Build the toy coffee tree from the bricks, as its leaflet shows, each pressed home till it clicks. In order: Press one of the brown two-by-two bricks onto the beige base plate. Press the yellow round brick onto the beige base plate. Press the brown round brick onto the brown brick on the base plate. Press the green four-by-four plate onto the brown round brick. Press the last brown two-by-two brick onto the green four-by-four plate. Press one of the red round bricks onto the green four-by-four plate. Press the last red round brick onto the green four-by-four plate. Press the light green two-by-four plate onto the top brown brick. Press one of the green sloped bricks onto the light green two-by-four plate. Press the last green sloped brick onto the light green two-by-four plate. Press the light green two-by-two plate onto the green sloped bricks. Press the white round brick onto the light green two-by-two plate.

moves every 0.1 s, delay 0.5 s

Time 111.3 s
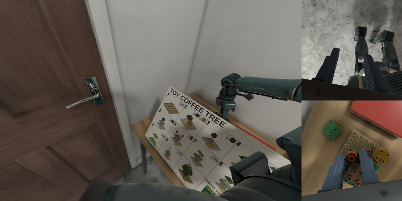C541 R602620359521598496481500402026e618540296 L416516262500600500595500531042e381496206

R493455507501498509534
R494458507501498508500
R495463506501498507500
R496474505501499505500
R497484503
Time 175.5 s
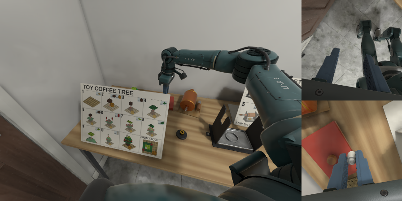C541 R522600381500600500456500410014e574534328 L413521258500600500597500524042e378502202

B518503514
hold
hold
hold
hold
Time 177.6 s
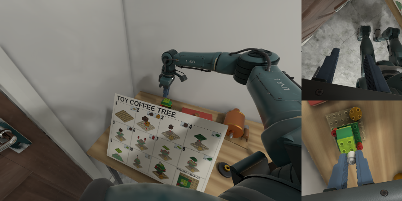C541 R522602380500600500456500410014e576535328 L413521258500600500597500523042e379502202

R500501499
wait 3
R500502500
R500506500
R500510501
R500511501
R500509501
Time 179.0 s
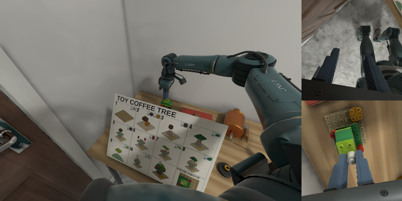C541 R522607380500600500456500410014e575537328 L413521258500600500597500523042e379502202

R499501500
R499503501
hold
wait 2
R500501500
hold
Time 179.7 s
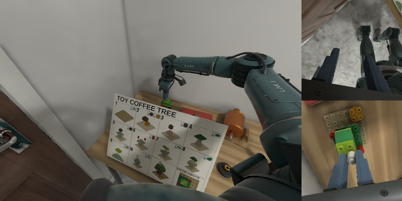C541 R522608380500600500456500410014e575538328 L413521258500600500597500523042e379502202

hold
hold
R500502500
R500503500
hold
hold
hold
R500503500
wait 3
R500503500
R500504500
hold
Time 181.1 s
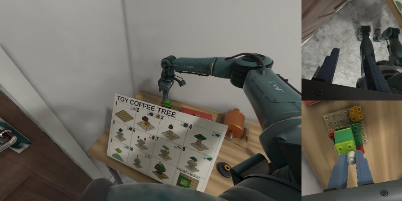C541 R522609380500600500456500410014e575538329 L413521258500600500597500523042e379502202

hold
R500502500
R500501500500500500511
hold
hold
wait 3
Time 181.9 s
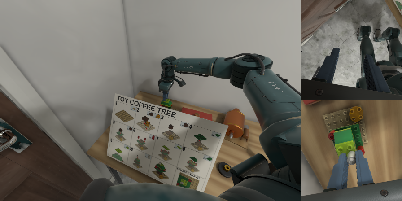C541 R522610380500600500456500410014e574538329 L413521258500600500597500523042e379502202

R500497500
R501493500
R501487499
R502483498
R507477495
R514473491500500500540
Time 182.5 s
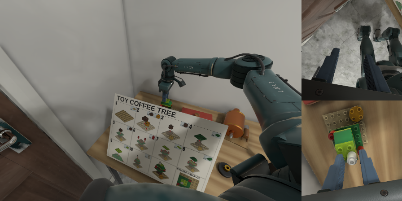C541 R522610380500600500456500410025e575539328 L413521258500600500597500523042e379502202

R522470486500500500540
R528470481500500500540
R529472480500500500540
R527476483499500500534
R520483488
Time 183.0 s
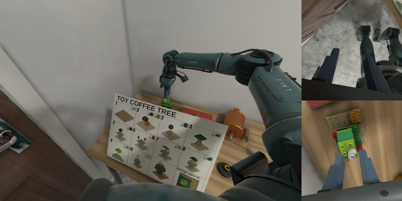C541 R524601379500600500456500410025e577535327 L413521258500600500597500523042e379502202

R512490492
R505496496
hold
R500499500
hold
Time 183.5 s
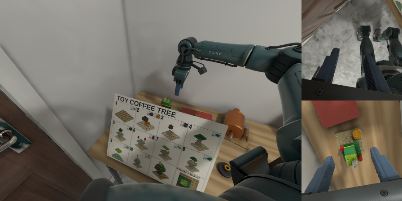C541 R538587370500600500456500410065e593530320 L413521258500600500597500523042e379502202

R500500500
hold
hold
hold
hold
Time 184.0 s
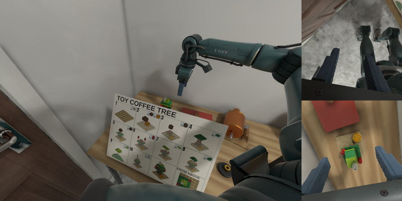C541 R540585369500600500456500410077e596530318 L413521258500600500597500523042e379502202

hold
hold
hold
hold
hold
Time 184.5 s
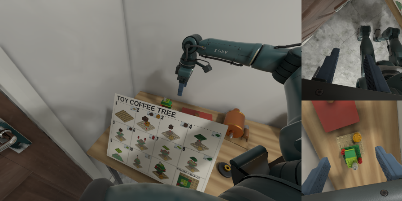C541 R540585369500600500456500410077e596530318 L413521258500600500597500523042e379502202

hold
hold
hold
hold
hold
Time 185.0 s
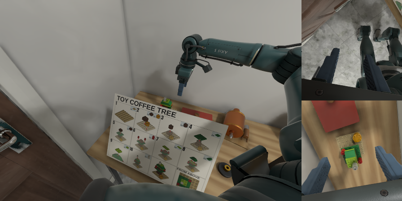C541 R540585369500600500456500410077e596530318 L413521258500600500597500523042e379502202

done
